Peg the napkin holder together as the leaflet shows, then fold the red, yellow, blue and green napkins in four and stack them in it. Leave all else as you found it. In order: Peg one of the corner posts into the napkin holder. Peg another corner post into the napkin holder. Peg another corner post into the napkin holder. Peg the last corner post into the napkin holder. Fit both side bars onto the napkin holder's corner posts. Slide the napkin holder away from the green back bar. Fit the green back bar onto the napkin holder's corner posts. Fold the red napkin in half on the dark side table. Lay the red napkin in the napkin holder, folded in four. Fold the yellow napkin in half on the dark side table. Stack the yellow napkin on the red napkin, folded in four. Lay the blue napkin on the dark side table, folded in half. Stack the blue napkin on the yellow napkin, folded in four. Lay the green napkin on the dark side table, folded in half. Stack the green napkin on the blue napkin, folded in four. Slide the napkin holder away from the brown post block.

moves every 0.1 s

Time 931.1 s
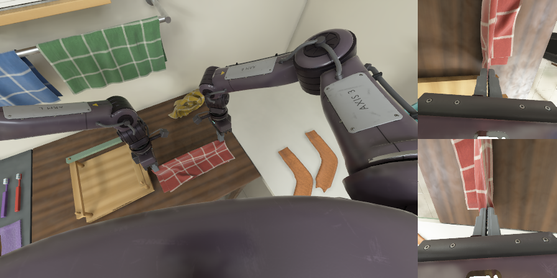C561 R513665339511597479455524586001e555554316 L448665305512597478545475414002e393556280 E492560

R497511510 L494511509
R497511510 L494511509
R497510509e482516498 L494511509
R497510508e483517497 L495510508
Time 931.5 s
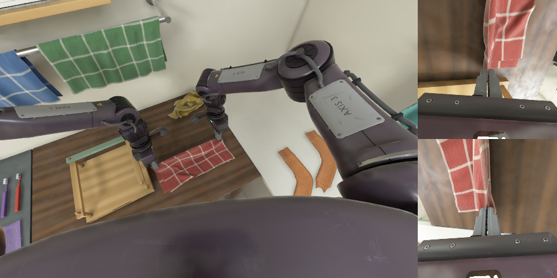C561 R511669343511597479455524586001e549559315 L446669309512597478545475414002e395559281 E492560

R498510508 L495510507
R498510508 L495509506
R498509508500499500500 L495509506e508503506
R498509507 L495509506e509503507
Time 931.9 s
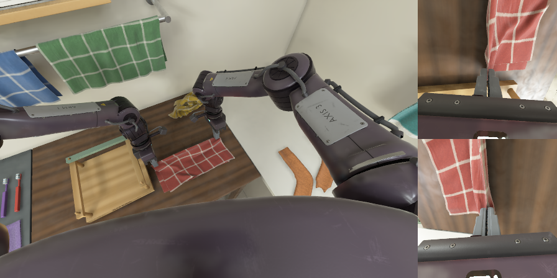C561 R509674347511597478455524586001e542564314 L444674313512597478545475414002e397560283 E492560

R498508507 L495509507
R499508507 L495509507
R499508507 L496509506
R499509506 L496509505
